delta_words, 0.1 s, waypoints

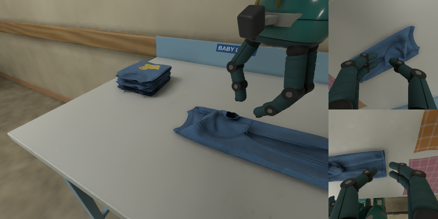R 376 123 207, -3 100 -8, 88 -2 -48, 26, tips 0 -22 146, 12 21 146, -12 21 147. L 147 129 210, 2 100 2, -49 -1 87, 26, tips 0 22 145, 12 -21 147, -12 -21 147. Base. Head 14 35. Camera 1055, 0 58 81, 100 0 0

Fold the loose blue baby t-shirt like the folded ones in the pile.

R down 5 tipaway 1 close 1t500499499i500500500m500500500 L right 20 up 1 near 15 tipaway 1 ccw 4 tipright 1 open 1t500500500i500500500m500500500 B500500500 E497499
